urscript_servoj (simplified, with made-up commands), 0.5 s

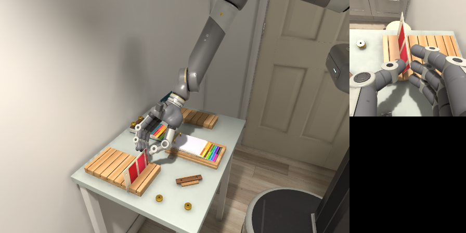R joints -1 67 22 91 92 23 -84, 682 350 98, 30 66 -68, 95 -26 17, 7, tips 0 -16 175, 30 14 178, 0 14 178, -30 14 178. Torso joints 893. Base. Camera 369 869 599, 32 -79 -53, -93 -37 -1
servoj([-0.0127, 1.1749, 0.3780, 1.5941, 1.6055, 0.3990, -1.4625])
rq_move(244)
set_thumb([0.000, -0.016, 0.175])
set_index([0.030, 0.014, 0.178])
set_middle([0.000, 0.014, 0.178])
set_ring([-0.030, 0.014, 0.178])
set_torso([0.893])
set_base([0.000, 0.000, 0.0000])

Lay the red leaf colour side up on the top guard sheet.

servoj([-0.0123, 1.1756, 0.3783, 1.5948, 1.6093, 0.3992, -1.4663])
rq_move(255)
set_thumb([0.000, -0.012, 0.175])
set_index([0.030, 0.010, 0.178])
set_middle([0.000, 0.009, 0.178])
set_ring([-0.030, 0.010, 0.178])
set_base([0.000, 0.000, -0.0003])
